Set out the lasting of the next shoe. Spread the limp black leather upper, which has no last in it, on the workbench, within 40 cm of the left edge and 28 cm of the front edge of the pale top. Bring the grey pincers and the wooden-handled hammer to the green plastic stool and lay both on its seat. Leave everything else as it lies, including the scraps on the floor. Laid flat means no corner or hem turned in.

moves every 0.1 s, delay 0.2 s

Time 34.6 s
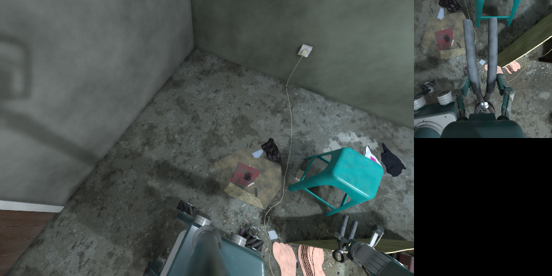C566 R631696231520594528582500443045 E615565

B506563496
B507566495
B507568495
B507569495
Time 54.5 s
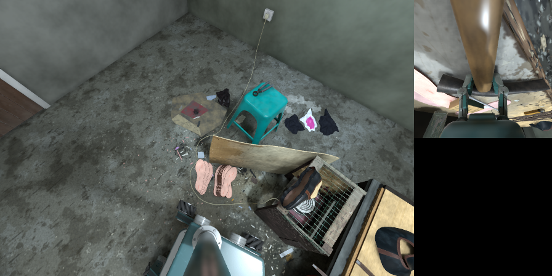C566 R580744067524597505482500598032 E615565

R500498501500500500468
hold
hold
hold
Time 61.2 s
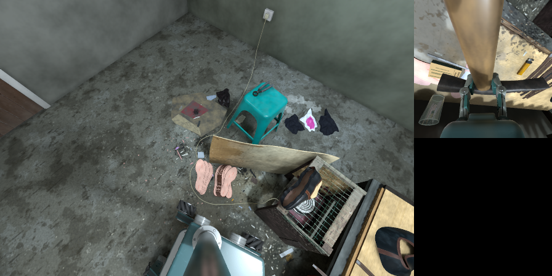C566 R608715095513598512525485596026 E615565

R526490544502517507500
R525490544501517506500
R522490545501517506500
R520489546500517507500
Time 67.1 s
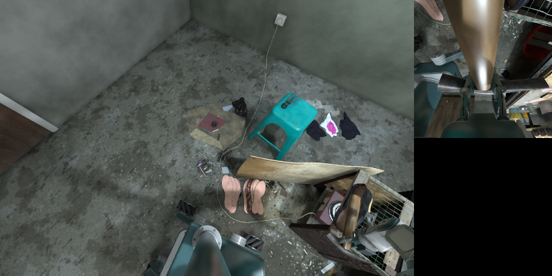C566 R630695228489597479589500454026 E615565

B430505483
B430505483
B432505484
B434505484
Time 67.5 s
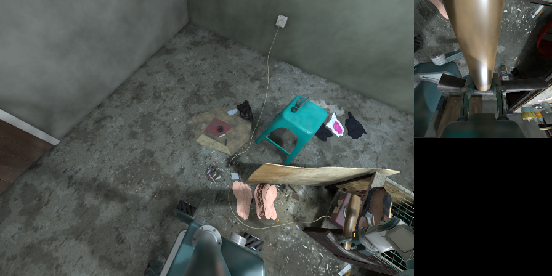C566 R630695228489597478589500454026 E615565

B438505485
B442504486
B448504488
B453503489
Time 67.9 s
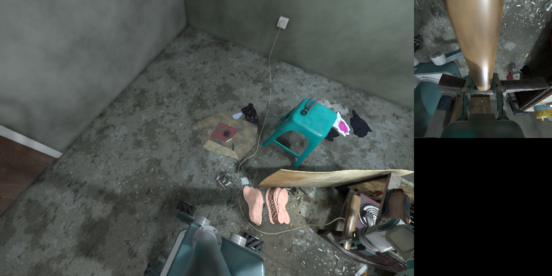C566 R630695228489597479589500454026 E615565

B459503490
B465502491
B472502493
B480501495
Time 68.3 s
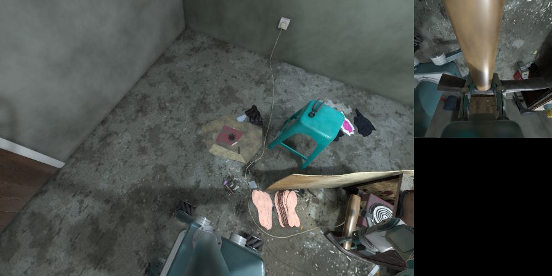C566 R630695228489597479589500454026 E615565

B488501497
B495501499
B495505500
B489512501
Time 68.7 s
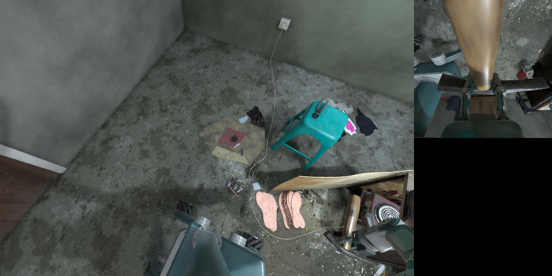C566 R630695228489597479589500454026 E615565

B479521501
B471530501
B465537501
B460542501
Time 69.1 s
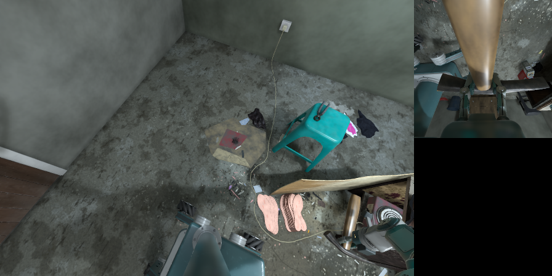C566 R631695229489597479589500454026 E615565

B457545501
B455546501
B456545501
B458542501
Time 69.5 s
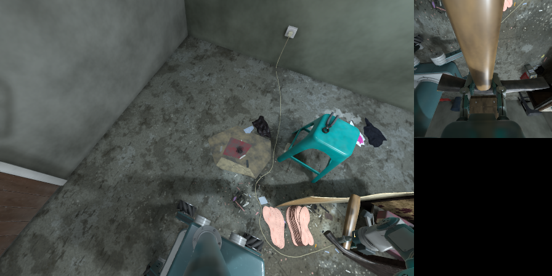C566 R630695228489597479589500454026 E615565

B462539501
B466535501
B472529501
B480521501
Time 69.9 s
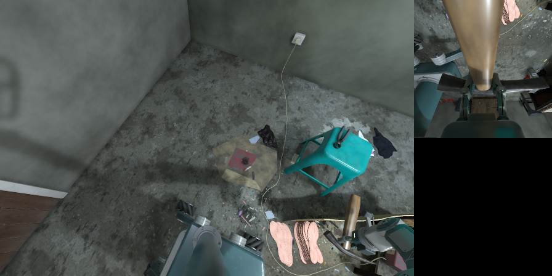C566 R630695228489597478589500454026 E615565

B489512501
hold
hold
hold
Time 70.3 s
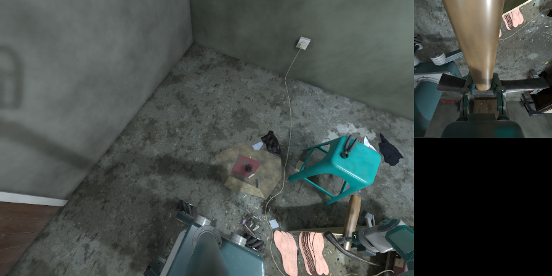C566 R630694227489597478589500454026 E615565

hold
hold
hold
hold
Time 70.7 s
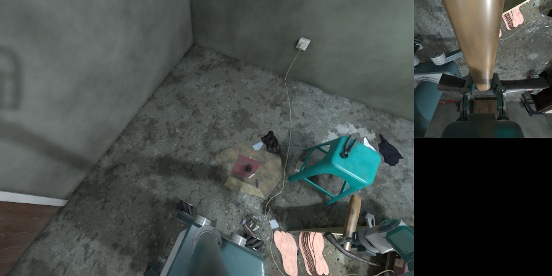C566 R630694227489597479589500454026 E615565

hold
hold
hold
B500501500
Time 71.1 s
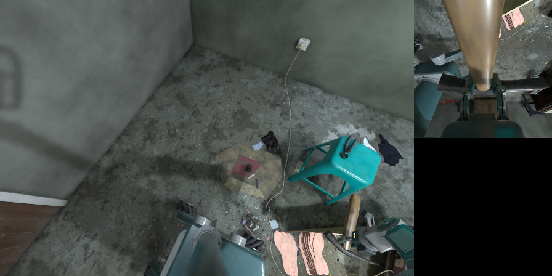C566 R630695228489597478589500454026 E615565

B500506500
B501514499
B502523499
B502533499
B502541498
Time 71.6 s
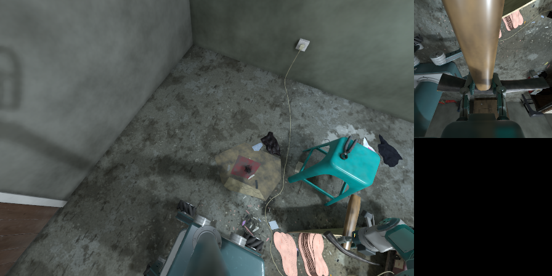C566 R631695229489597479589500454026 E615565

B503548497
B503553497
B503557497
B504562497
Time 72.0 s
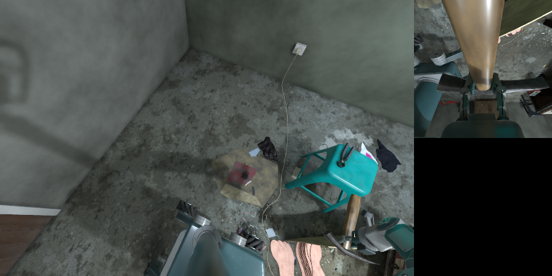C566 R631695229489597479589500454026 E615565

B504566497
B504568497
B504569497
B505569497
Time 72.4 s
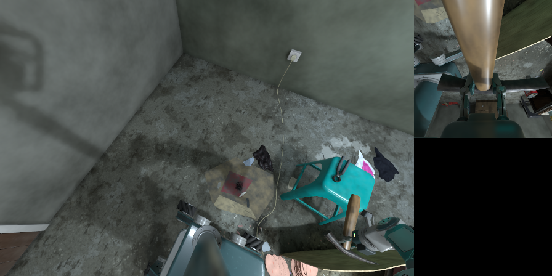C566 R630695229489597479589500454026 E615565

B505568497
B504566497
B503562497
B503558497
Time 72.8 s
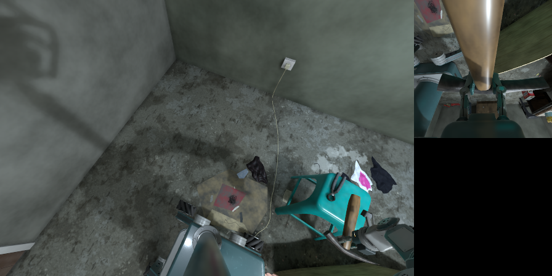C566 R630695228489597478589500454026 E615565

B503552497
B503546498
B502538499
B502530499
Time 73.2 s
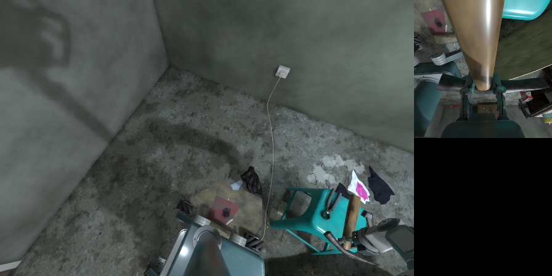C566 R630695227489597478589500454026 E615565

B502523499
B501514499
B500506499
hold
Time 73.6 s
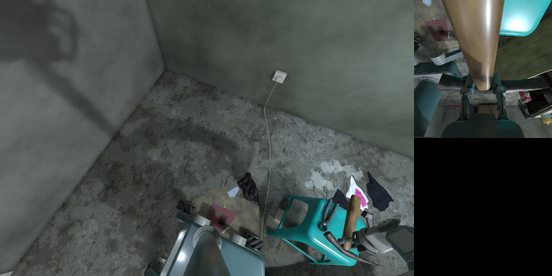C566 R630694227489597478589500454026 E615565

hold
hold
hold
hold
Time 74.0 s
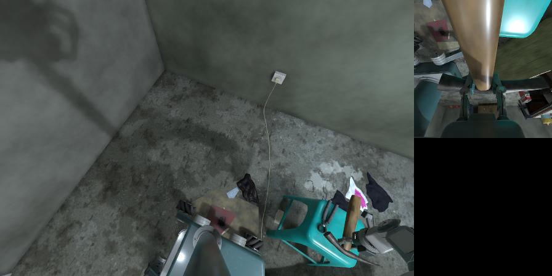C566 R630694227489597479589500454026 E615565

R508508498503501498500 B500500500
R517520494507502496500
R523529491510503494500
R528533490511503493500
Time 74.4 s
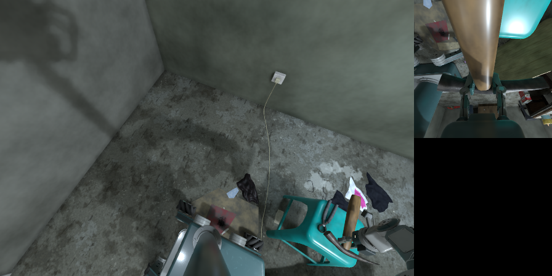C566 R633698227490598482589500454026 E615565

R531537489512503493500
R531538489512504492500
R531538489512504492500
R531537489512504492500
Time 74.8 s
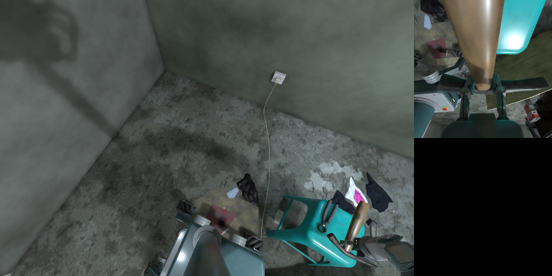C566 R645714223499600498586500449026 E615565

R528538490512503492500
R523539491510502493500
R514538494506502496500
R505534497
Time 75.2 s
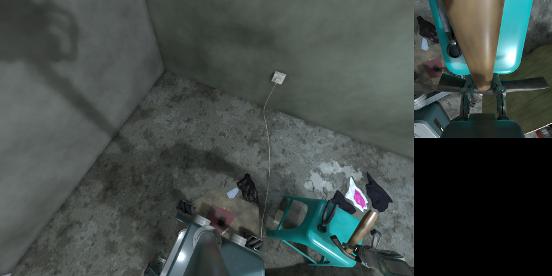C566 R658733219510598515584500445026 E615565

R501526500
R501517501
R502511502
R500509502
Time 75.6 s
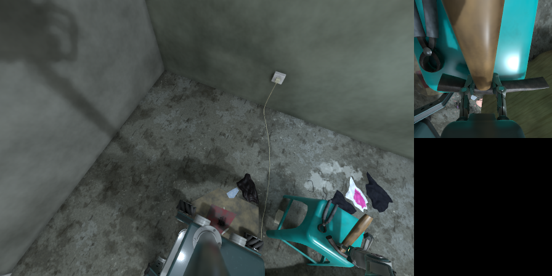C566 R661747219512598518583500444026 E615565

R499506501
hold
R499499499
hold
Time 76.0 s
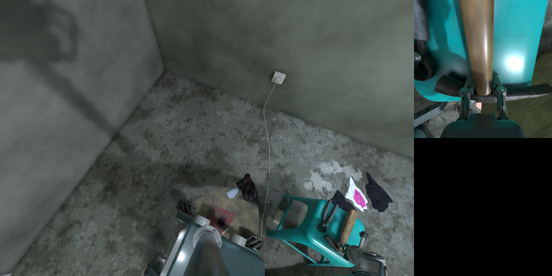C566 R661751220512598518583500444026 E615565

R499500499500500500514
hold
hold
R498499500
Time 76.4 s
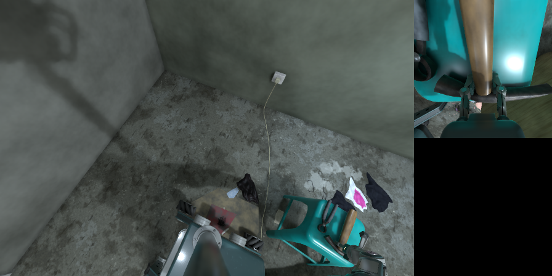C566 R662751219512598518583500444033 E615565

R499497500
R499489499
R498477498
R497468498
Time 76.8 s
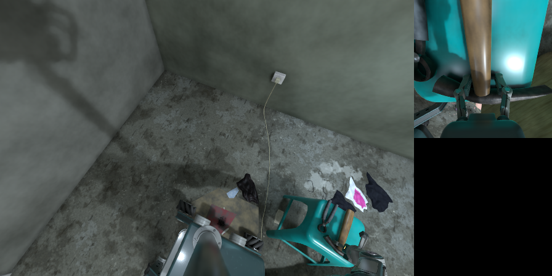C566 R661750219512598518583500444040 E615565

R495465498
R491463498
R486461497
R482461497
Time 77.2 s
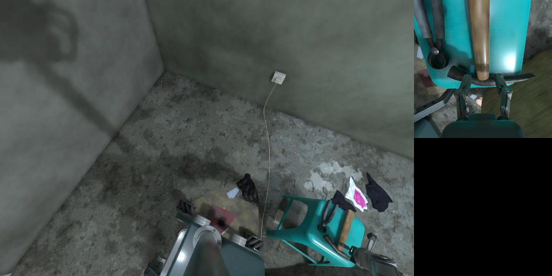C566 R659736218513598518583500444040 E615565

R480463498
R482471499
R488480499
R493489499
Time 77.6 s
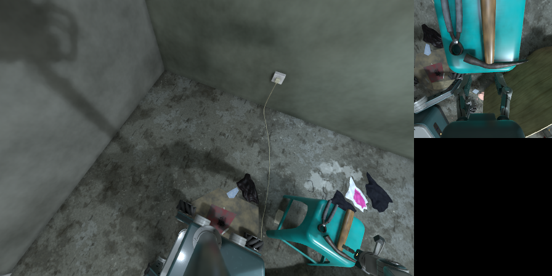C566 R652721218513598518583500444040 E615565

R497495499
hold
hold
hold
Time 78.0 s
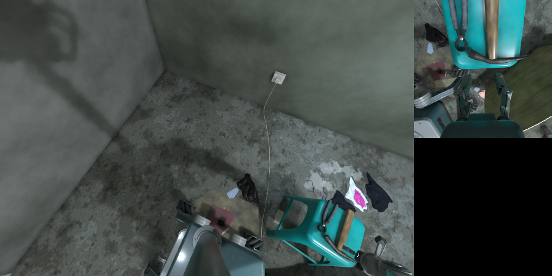C566 R650719217512598518583500444040 E615565

hold
hold
R499498500
hold
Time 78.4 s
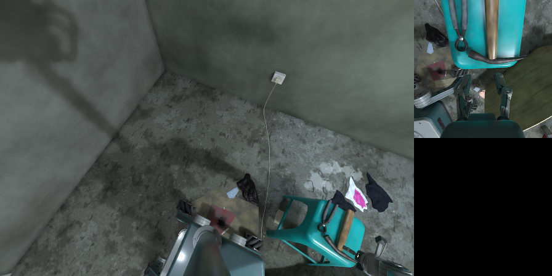C566 R650719217512598518583500444040 E615565

hold
hold
hold
hold
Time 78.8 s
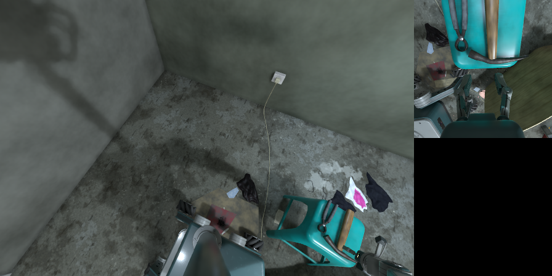C566 R650719217512598518583500444040 E615565

done
